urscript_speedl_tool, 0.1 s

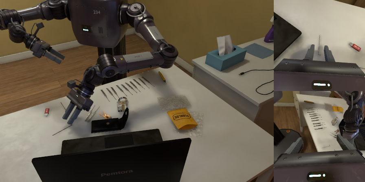R -357 541 976, 82 57 -7, 16 -34 -93, 110. L -286 682 719, -52 71 -47, -68 0 74, 30. Camera 725, 0 60 80, 100 0 0

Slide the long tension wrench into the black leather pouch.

speedl(in_tool([0.000, 0.000, 0.000, 0.00, 0.00, 0.00]), a=5) # right
rq_move(0) # right
speedl(in_tool([-0.018, -0.001, 0.014, 0.00, 0.02, 0.03]), a=5) # left
rq_move(218) # left
